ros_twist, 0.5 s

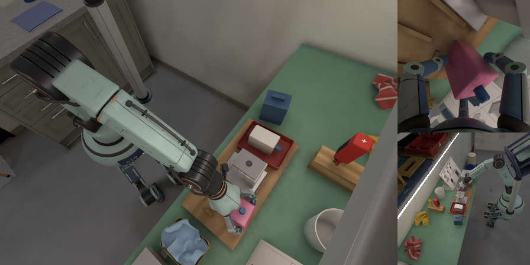R 547 182 71, 45 13 -88, 85 26 47, 77, tips 0 -42 147, 44 25 147, -42 24 147. Base. Camera 576 101 722, -44 22 -87, 63 77 -12

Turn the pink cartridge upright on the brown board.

twist: {linear: {x: 0.000, y: 0.000, z: 0.000}, angular: {x: 0.00, y: 0.00, z: 0.00}}
gripper: {position: 0.071}
thumb: {thumb_x: 0.000, thumb_y: 0.015, thumb_z: 0.000}
index: {index_x: 0.000, index_y: 0.000, index_z: 0.000}
middle: {middle_x: -0.001, middle_y: 0.000, middle_z: -0.002}
cmd_vel: {linear: {x: 0.000, y: 0.000}, angular: {z: 0.000}}
